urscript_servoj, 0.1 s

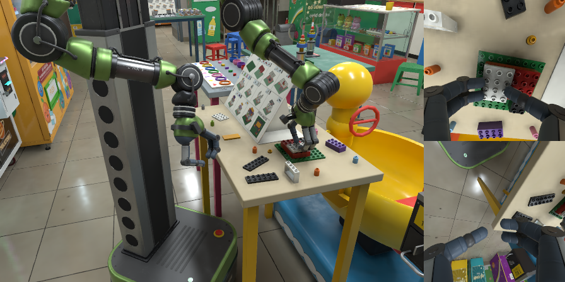R joints -43 -32 105 -26 -88 -16, 260 -152 84, 40 15 -90, 28 92 27, 19, tips 0 -19 130, 12 17 131, -12 17 131. L joints -19 21 44 -18 -101 -25, 466 120 37, 0 0 -100, -68 74 0, 29, tips 0 23 129, 12 -22 130, -12 -22 130. Torso joints 778. Base. Camera 605 -820 542, -39 80 -46, 90 43 -3
servoj([-0.7452, -0.5593, 1.8314, -0.4530, -1.5357, -0.2840]) # right
rq_move(216) # right
set_thumb([0.000, -0.019, 0.130]) # right
set_index([0.012, 0.017, 0.131]) # right
set_middle([-0.012, 0.017, 0.131]) # right
servoj([-0.3399, 0.3588, 0.7656, -0.3123, -1.7551, -0.4429]) # left
rq_move(197) # left
set_thumb([0.000, 0.023, 0.129]) # left
set_index([0.012, -0.022, 0.130]) # left
set_middle([-0.012, -0.022, 0.130]) # left
set_torso([0.778])
set_base([0.000, 0.000, 0.0000])

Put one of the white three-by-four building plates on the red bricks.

servoj([-0.7435, -0.5586, 1.8315, -0.4532, -1.5360, -0.2861]) # right
rq_move(217) # right
set_thumb([0.000, -0.019, 0.129]) # right
servoj([-0.3395, 0.3757, 0.7182, -0.3099, -1.7249, -0.4332]) # left
rq_move(227) # left
set_thumb([0.000, 0.012, 0.124]) # left
set_index([0.012, -0.014, 0.127]) # left
set_middle([-0.012, -0.013, 0.126]) # left
set_base([0.000, 0.000, -0.0001])
